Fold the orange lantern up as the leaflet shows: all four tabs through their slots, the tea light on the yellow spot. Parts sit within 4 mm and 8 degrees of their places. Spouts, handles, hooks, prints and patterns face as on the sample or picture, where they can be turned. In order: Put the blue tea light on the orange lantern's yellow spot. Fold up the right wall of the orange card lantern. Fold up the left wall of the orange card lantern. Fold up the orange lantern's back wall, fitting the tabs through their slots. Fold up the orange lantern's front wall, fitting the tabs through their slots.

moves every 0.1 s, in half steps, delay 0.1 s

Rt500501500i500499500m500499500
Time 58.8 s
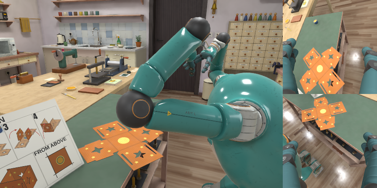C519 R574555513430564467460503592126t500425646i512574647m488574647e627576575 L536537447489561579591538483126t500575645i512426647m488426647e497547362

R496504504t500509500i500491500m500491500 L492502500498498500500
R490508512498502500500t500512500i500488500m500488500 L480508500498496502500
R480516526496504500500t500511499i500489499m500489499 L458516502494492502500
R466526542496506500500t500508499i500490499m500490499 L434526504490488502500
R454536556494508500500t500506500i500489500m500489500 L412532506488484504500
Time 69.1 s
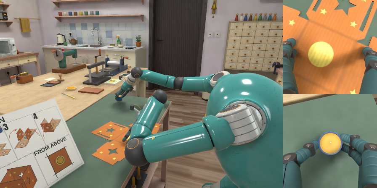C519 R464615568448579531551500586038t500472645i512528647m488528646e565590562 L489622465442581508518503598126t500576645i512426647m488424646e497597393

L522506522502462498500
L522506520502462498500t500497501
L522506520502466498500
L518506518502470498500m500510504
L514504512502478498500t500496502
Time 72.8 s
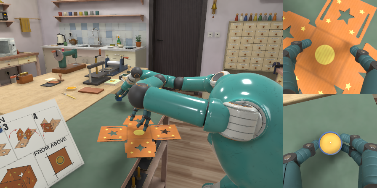C519 R464615568448579531551500586038t500472645i512528647m488528646e565590562 L495612474451582470453504588091t500549646i512456647m488426647e500559420

R500462502e506444506 L500466500t500496500e506462498
R500446502500502502500e506432504 L500452500t500496500i500509499m500510503e508450498
R500442500e504432502 L500446500500500500500t500506500i500501500m500503500e510446496
R500448500500500502500e504440500 L500452500t500499500m500510499e510450496
R500458500e506446496 L500458500t500504500m500507498e510454496
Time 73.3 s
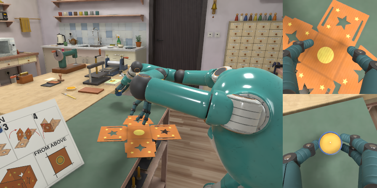C519 R464604568447579531551500586038t500472645i512528647m488528646e566576562 L495602474450581470453503588082t500545646i512461646m488432649e502549420

R502458500e506444494 L500458500500500502500t500501500i500498500m500508499e512450496
R500452500e506442494 L500456500t500501500m500510499e514446496
R502462500e506448492 L502462500t500499500m500510500e514452496
R500464500e506448490 L502464500m500511500e516454496
R500460500e506444488 L500462500t500498500m500511500e518448494
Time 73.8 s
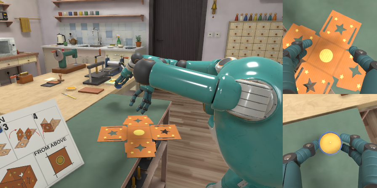C519 R464592568447579531551500586038t500472645i512528647m488528646e568561561 L495590474449581470453503588079t500548646i512457647m488446647e506536419

R502466500e506446486 L500466498m500504500e520452494
R502476500e506448482 L500474500500500498500t500498500m500504500e524456496
R500494500500500498500e504456478 Lt500501500i500501500m500501500e526466498
R500512500e500478484 L500504500500500496500t500488499i500510499m500511499
R500518500498500496500e500498494 L500510498t500498500i500502500m500502500
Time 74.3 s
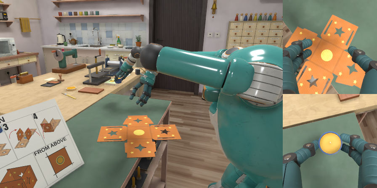C519 R464583568447579531551500586038t500472645i512528647m488528646e569547557 L495582474449581470453503588073t500546646i512457647m488455647e512523418

L500506500i500497500
hold
hold
hold
B498497504
